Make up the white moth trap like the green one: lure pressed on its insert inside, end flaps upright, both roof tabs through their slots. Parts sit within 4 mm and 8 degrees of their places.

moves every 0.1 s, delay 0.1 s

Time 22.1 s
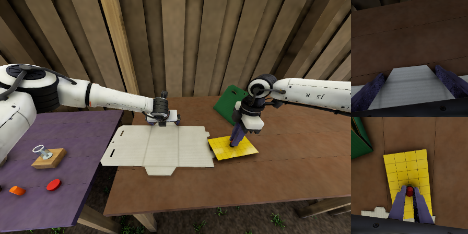C540 R564607330500600500491500400017e608525271 L487616370499581558600500502128e423530307 E509540

L518501473
L517501473499502499500
L514501477
L512501482
L508501490
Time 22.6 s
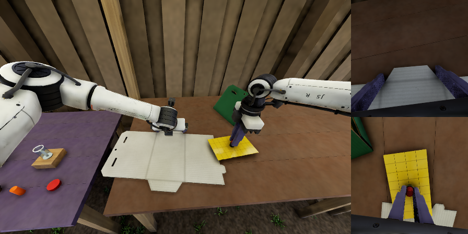C540 R564607330500600500492500400017e608525271 L495616357500582558600500499128e427529308 E509540

hold
hold
L500500500
R500499500
R499492500 L500494502
R496484500500499500500 L500486503499499499500
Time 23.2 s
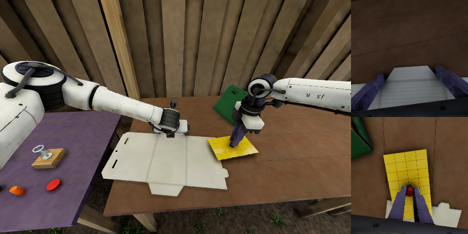C541 R564605330500600500492500400017e608524271 L496616356501582557600500499128e427528308 E509540

R486481498500495500500 L498473502497493498500
R474483497500490500500 L495465498493487496460e497478495
R465490496500482500500 L485466495490483494460e491481494
R459497494500475500500 L473472493489480494460
R452501494500472500500 L461483492488478493500
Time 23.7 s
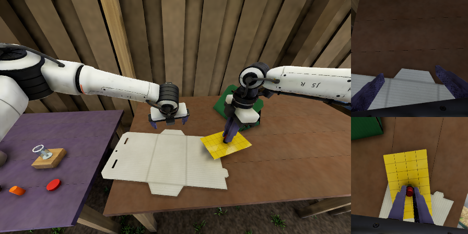C540 R550598328500600500518500402017e602521275 L489599354495589545597494524127e422520305 E509540

R447501494500471500500 L452491491487477493500
R445501494500471500500 L447495490487477493460
R446501494500472500500e464500517 L445495490488478494460
R446501493500472501500e462499515 L445494490488478494460
R445501494500471501500 L446493490488477493460
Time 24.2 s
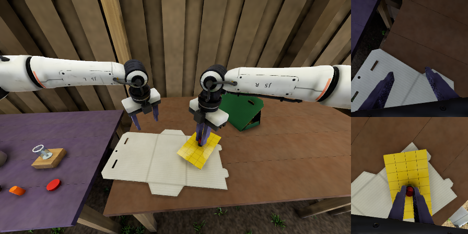C540 R520599325500600500566500425017e583522285 L461595349493598520577492564057e401521297 E509540

R445501494500471501500 L447494490488477493500
R448502494500473500500 L450494490488479494500
R458505495501477500500 L463495492491485496500e482502486
R471510496501483501500 L476497496494490498500e490499491
R484514498500491501500 L489499498497495499500
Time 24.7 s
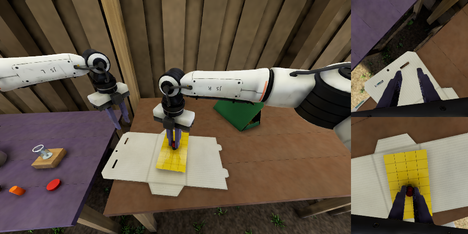C540 R496602322500600500593500462017e563525290 L439593345500600501551499586038e388523288 E509540

R493516500
R497511500 L500500500
hold
hold
hold
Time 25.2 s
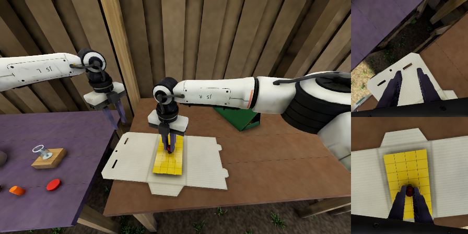C540 R494606322500600500593500464017e561528290 L438593344501600500550500587038e388523288 E509540

R500504500
R499508499
R499509498
R499508499
R499508500
R500506500500500500519
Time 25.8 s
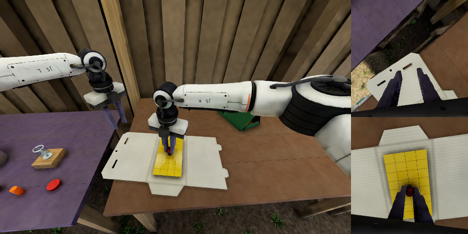C540 R493610322500600500593500464017e560530290 L438593344501600500550500587038e388523288 E509540

R500503499
hold
hold
hold
hold
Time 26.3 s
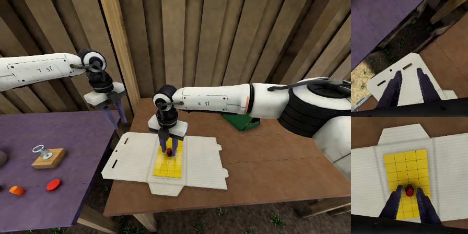C540 R493611321500600500593500464036e560531290 L438593344501600500550500587038e388523288 E509540

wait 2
R500500499501499500540 L508502502499498501500
R500500498503497499540 L519503504499496501500
R500501496505495499540 L534506508499493501500
R500500494507493499540 L545508510498490500500
R500500492509490498540 L552510511498489500500
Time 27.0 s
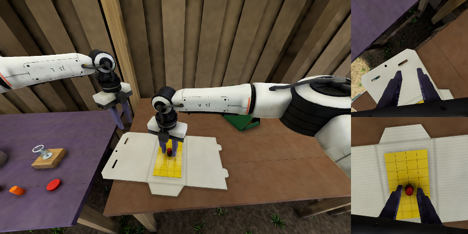C540 R493612320501600505595501470056e562529290 L448594347499600498543502590038e398523296 E509540

R500500491511488497540 L553510512498489501500
R499500492511488497540 L554509512498489501500e551501522
R499501495510489498525 L554509512499488501500
R499505494507493499500 L553510512499488500500
R500510494503497499500 L552511512498489500500
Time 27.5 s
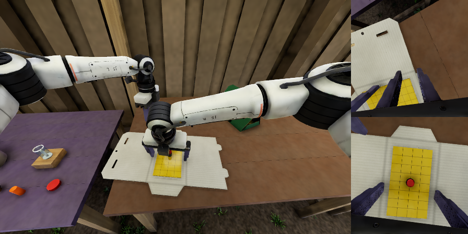C540 R493612316502597525599500490126e562524289 L477600353498600494522507597038e426525307 E509540

R500511496 L546517510499491500500
R500511498 L536524508500492500500
R500510500 L520525506500495500500
R500509500 L507521503
R500511500 L501512501
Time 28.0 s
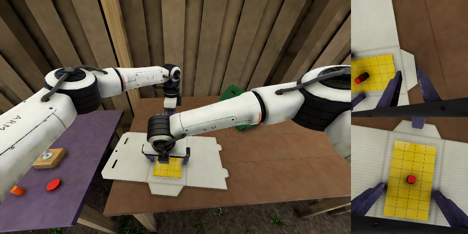C540 R493616315502596526600500491125e561526290 L496610357499600491508509599038e446534309 E509540

R500513500
R500514500
hold
hold
hold
hold
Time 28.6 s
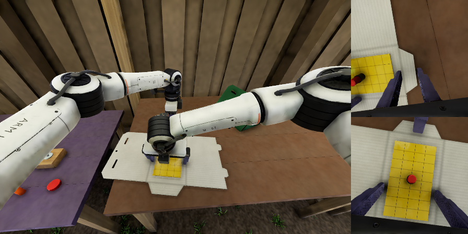C540 R493617315502596527600500491125e561526290 L496612357499600491508509599038e445535310 E509540

L499501503
hold
hold
hold
L501508501
L502514500
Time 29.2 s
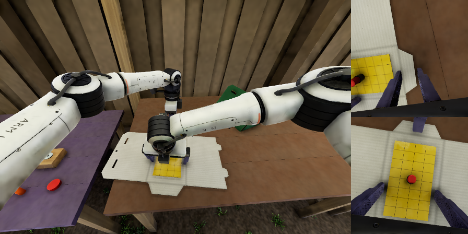C540 R493617315502596527600500491125e561526290 L496612358499600491509509599038e446535310 E509540

L501515500
L500512500
L499508499
L498504497
L498504493
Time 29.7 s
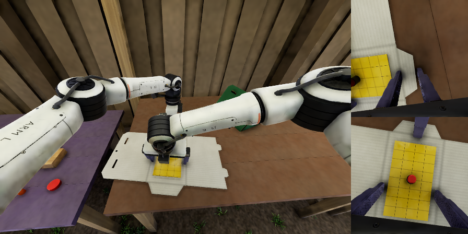C540 R493617315502596527600500491125e561526290 L497617357499600492509508599039e445537310 E509540

L498504490
L498504491
L499503492
L499499492
L499495492
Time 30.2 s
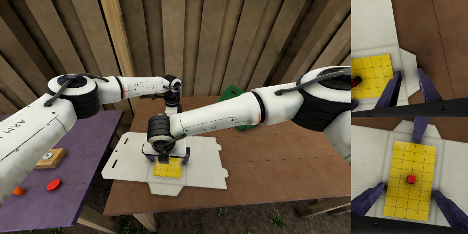C540 R493616315502596526600500491125e561526290 L496617355499600494508506599041e442536310 E509540

L499493491496500500507
L499494492
L499497498
L500501505
L500508507
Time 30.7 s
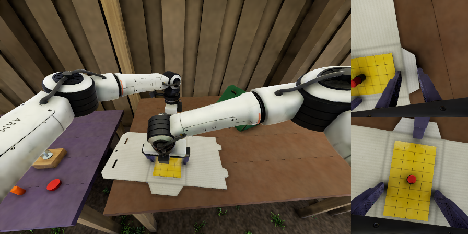C540 R493617315502596527600500491125e561526290 L496614355500600492509508599039e444535310 E509540

R500515500 L500513506
L499512500
L499507496
L499505492
L499504491
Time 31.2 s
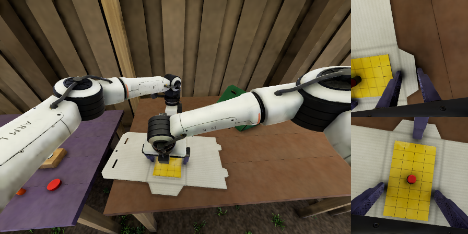C540 R493617315502596527600500491125e561526290 L496617356500600492508508599039e444537310 E509540

L499500492
L499496492
L499493491496501501500
L499492489495501501500
L499492487495500501500
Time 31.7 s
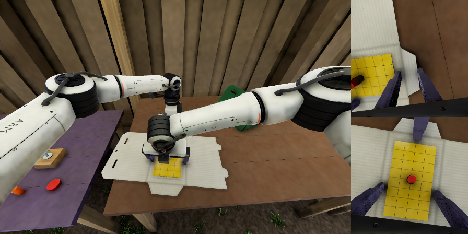C540 R493617315502596526600500491125e561526290 L496614355499600493509507599041e442534310 E509540

L499493485494500500500
L498495483
L498498483495500501500
L498499484495500501500e498495500
L498502484495500500500
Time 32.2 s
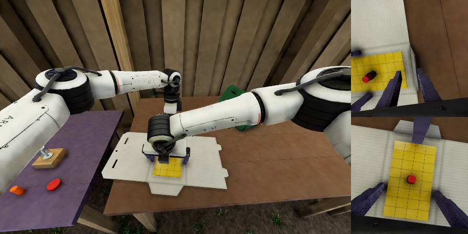C540 R493617315502596527600500491125e561526290 L496610348499599488509513599039e439532310 E509540

L498505484496500500500
L498509485496500500500
L499511488
L499512491
L499510494
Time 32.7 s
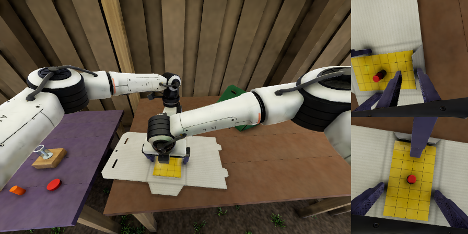C540 R493616315502596527600500491125e561526290 L495613341499599483509517598039e436532310 E509540

L499508497
L499507498
hold
hold
hold
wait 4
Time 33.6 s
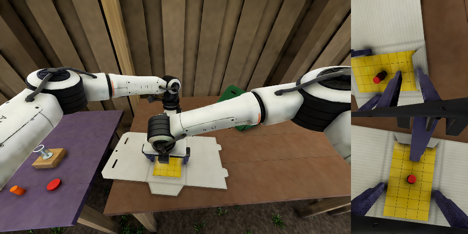C540 R493616315502596527600500491125e561526291 L495614341499599484509516598039e435532310 E509540

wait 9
L500502501
L500497504
L500493509500500500500
L501492513
L501494514502500500500
R500513500 L501495515502500500500
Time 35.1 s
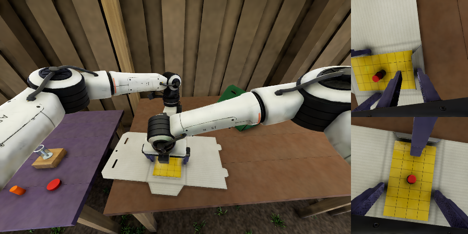C540 R493616315502596527600500491125e561526290 L495611344499599484509516598038e438531310 E509540

R500508500 L501490515502500500500
R500501500499501500500 L501485513502501500540
R500493499499507501500 L500483505502508499540
R500486498499515503460 L499484497502515499540
R500488493499522504460 L499490495502522498540
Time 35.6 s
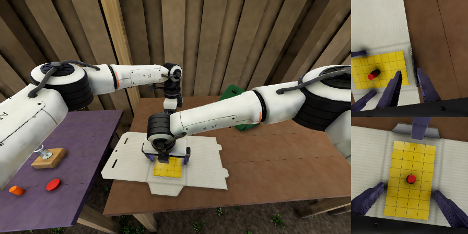C541 R493614314503597525599501484126e562524289 L496603348498599488517512598046e439528308 E509540

R500494488498527505460 L499498495501527498540
R499499483498529505460e496495499 L499502496501528498540
R499500480498530506460e497498500 L499502495502528498529
R498501479498530506460e498499500 L499502494502529498500
R498501478497530506466e499500500 L500503494502529498500
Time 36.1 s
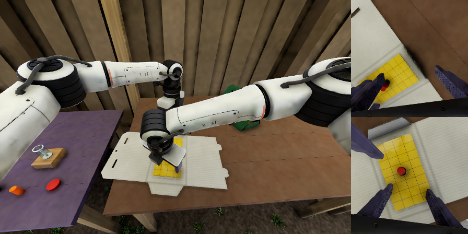C540 R492612306505598520577509437061e561523289 L495602346497600493562508578126e435527308 E509540

R498501478497530505500e499501500 L500504494501529498500
R498501478498530505500 L499503495501528498500
R498501479498529505500 L500503494502528498500
R498501479498529506500 L500504495502529498500
R498501479498529506500 L500504495501529499500e494500499
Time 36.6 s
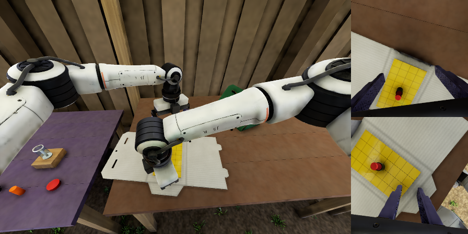C540 R491612295504599513531511406038e561523289 L495604343498600497594503534126e431528308 E509540

R498500480497528505500 L500505496501528499500e494500499
R498500485498521504500 L500508495501523498500e492502499
R499501491499514503500 L499513494501517499500
R500501496 L500521496501509500500
R500500499499502500500 L500527498
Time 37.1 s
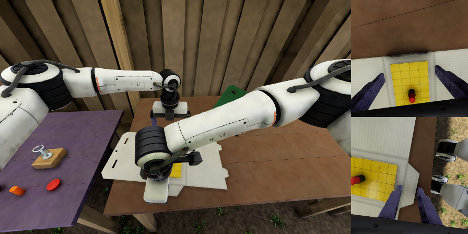C540 R491612286501600509492509401038e562524289 L495609340500600500600500492126e428530308 E509540

L500526499
R500501500500500500500 L500520500
L500516500
L500516500
hold
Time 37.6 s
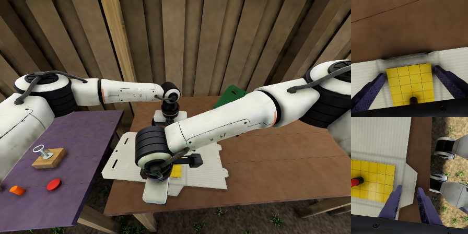C540 R490612287501600509491509401038e561524290 L495617341499600501600501491126e429535309 E509540

R500501502 L500517499
hold
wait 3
R501500503
hold
R500501503
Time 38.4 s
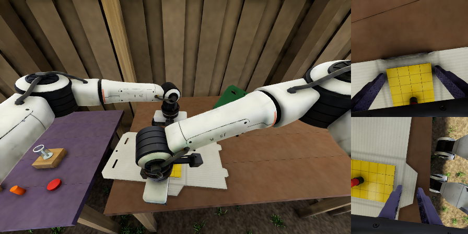C540 R491612287501600509491509401038e562524290 L495617341499600501600501491126e429535309 E509540

R500501502
hold
hold
R500507501
R500513501
R500514501
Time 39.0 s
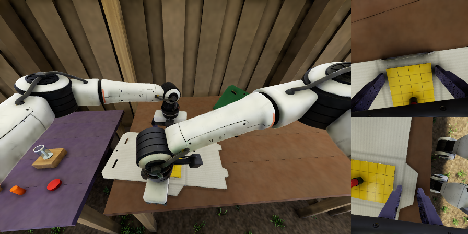C540 R491615287501600509491509401038e561525290 L495617341499600501600501491126e429535309 E509540

R500511502
R500507504
R500504506
R501503509
R501503513
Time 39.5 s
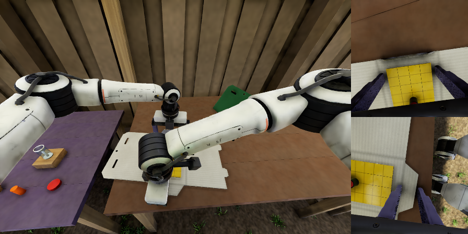C540 R491617288501600508491508401039e561527291 L495617341499600501600501491126e429535309 E509540

R501502513
R501501511
R501498511
R501494511
R501491511
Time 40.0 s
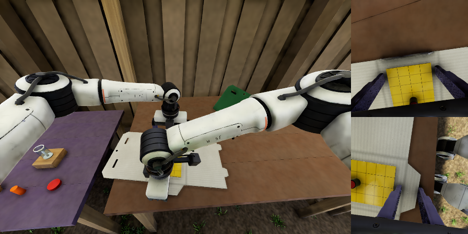C540 R491616289501600507492507401040e562527291 L495617341500600501600501491126e429535309 E509540

R501490511
R501493504
R500498497
R499507494501500500500
R499513496
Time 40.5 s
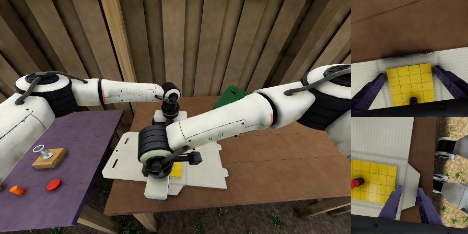C540 R490615288501600509491509401038e561526290 L495617341500600501600501491126e429534309 E509540

R501512503
R501507508
R501503510
R501502512
R501499510
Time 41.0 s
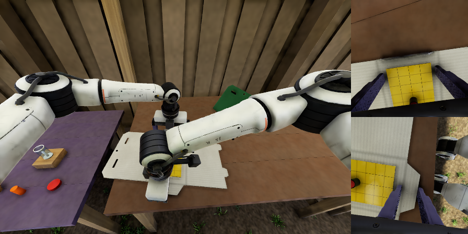C540 R491617289501600507492507401039e561528291 L495617341500600501600501491126e429535309 E509540

R501494510
R501490511505501500500
R502489513508501500500
R502489515509500499500
R502489517509500499500
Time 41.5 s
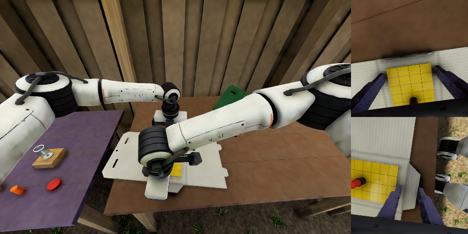C540 R491613290501599513492513401040e561524290 L495617341500600501600501491126e429535309 E509540

R502491519509501499500
R502494521509501499500
R502497519509500499500
R502499519508500500500
R502503519508500500500
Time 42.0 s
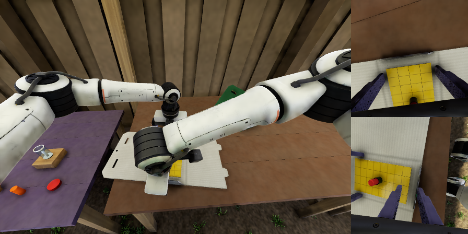C540 R491609298502596527492527404038e560520289 L495617341500600501600501491126e429535309 E509540

R502507518507500499500
R502510514505500499500
R502511511
R501510508
R501508505
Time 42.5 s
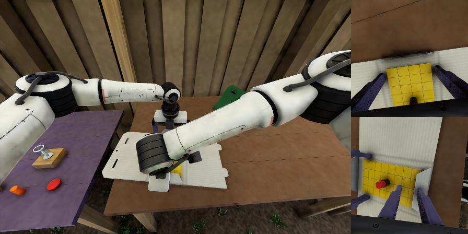C540 R492613304503594534492534406038e559521289 L495617341499600501600501491126e429534309 E509540

R501506504
hold
hold
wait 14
R501501501
R500496498500500500500
